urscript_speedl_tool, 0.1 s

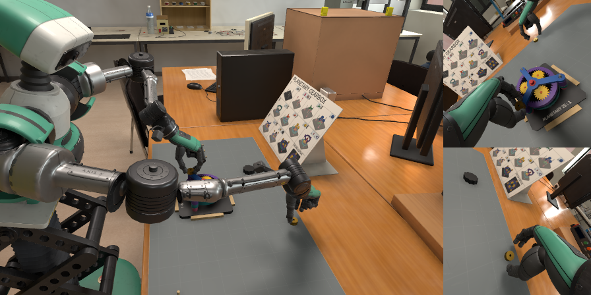R 222 595 684, 0 100 0, 57 0 82, 48, tips 15 16 124, 24 78 126, 6 78 125, -10 40 66, -22 39 60. L -93 552 841, 0 100 0, -99 0 -10, 15, tips 19 -32 124, 23 -62 125, 5 -61 124, -10 -40 63, -21 -39 57. Base. Camera 1377, 1 49 87, 100 -2 0

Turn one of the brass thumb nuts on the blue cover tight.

speedl(in_tool([0.000, 0.000, 0.000, 0.00, 0.00, 0.00]), a=5) # right
rq_move(130) # right
set_thumb([0.000, 0.000, 0.000]) # right
set_index([0.000, 0.000, 0.000]) # right
set_middle([0.000, 0.000, 0.000]) # right
set_ring([0.000, 0.000, 0.000]) # right
set_little([0.000, 0.000, 0.000]) # right
speedl(in_tool([0.005, -0.003, 0.001, 0.02, 0.04, 1.44]), a=5) # left
rq_move(255) # left
set_thumb([0.000, 0.000, 0.000]) # left
set_index([0.001, 0.011, -0.004]) # left
set_middle([0.000, 0.000, 0.000]) # left
set_ring([0.000, 0.000, 0.000]) # left
set_little([0.000, 0.000, 0.000]) # left
set_base([0.000, 0.000, 0.00])
